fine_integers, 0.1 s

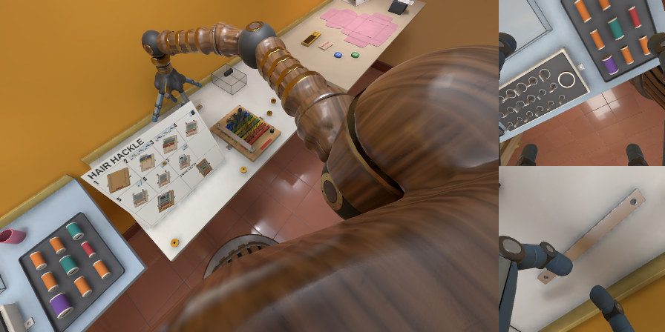R 869 -152 101, 0 0 -100, 94 33 0, 37, tips 0 -28 163, 146 0 158, 0 28 163, -146 0 157. L 413 622 335, 0 0 -100, 50 -87 0, 195, tips 0 110 179, 110 0 179, 0 -110 179, -110 0 179. Base. Camera 90 -33 766, 40 -27 -88, -56 -83 0
86906,-15226,10106,18147,25589,14,3683,0,-2838,16297,14605,29,15757,-10,2805,16292,-14577,16,15747,41260,62168,33543,30317,8105,7,19540,0,10974,17883,10976,-2,17882,0,-10981,17880,-10982,0,17880,0,0,0

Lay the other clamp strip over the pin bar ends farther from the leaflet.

86749,-14453,6530,18445,25382,24,3734,0,-2848,16299,14536,31,15821,-10,2769,16258,-14545,17,15805,41327,62158,33554,30317,8104,3,19540,0,10974,17883,10976,-2,17882,0,-10981,17880,-10982,0,17880,15,-5,-1
